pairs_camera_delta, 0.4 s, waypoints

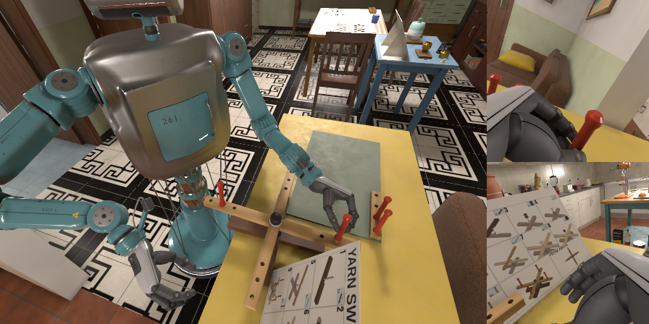R -119 259 515, 79 40 47, 8 69 -72, 39, tips 15 20 124, 21 74 125, 4 74 125. L 251 163 590, -1 92 -39, -100 -1 1, 8, tips 15 -34 124, 21 -56 126, 4 -58 125. Base. Camera 678, -4 -72 -69

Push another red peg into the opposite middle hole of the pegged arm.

R: position x=+1 y=+0 z=-1 grip=-1 thumb thumb_x=+0 thumb_y=+0 thumb_z=+0 index index_x=+0 index_y=+0 index_z=+0 middle middle_x=+0 middle_y=+0 middle_z=+0 | L: position x=+0 y=+1 z=+1 rotation rx=-0.3 ry=+0.2 rz=-0.1 grip=-8 thumb thumb_x=+3 thumb_y=-12 thumb_z=-3 index index_x=-1 index_y=+10 index_z=-3 middle middle_x=+0 middle_y=+2 middle_z=-1 | base forward=+0 left=+0 turn_left=+0.0
